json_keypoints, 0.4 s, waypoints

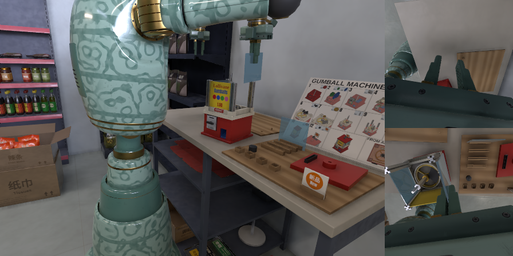R 448 -200 1151, 6 2 -100, 27 -96 0, 2. L 507 339 1187, 0 0 -100, 95 -30 0, 30. Base. Camera -174 -877 1143, 45 84 -29, 88 -47 3
{"right": {"points": [440.8, -202.9, 1270.3, 445.3, -189.8, 1150.6, 451.3, -211.1, 1150.5]}, "left": {"points": [507.7, 339.0, 1306.6, 531.2, 331.8, 1186.6, 483.6, 346.6, 1186.7]}, "base": [0.0, 0.0, 0.000]}

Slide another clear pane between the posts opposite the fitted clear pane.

{"right": {"points": [424.3, -174.2, 1278.8, 428.5, -161.8, 1159.1, 433.9, -181.1, 1159.0]}, "left": {"points": [507.0, 339.5, 1306.8, 530.5, 332.3, 1186.7, 482.9, 347.0, 1186.9]}, "base": [0.1, -0.1, 0.001]}
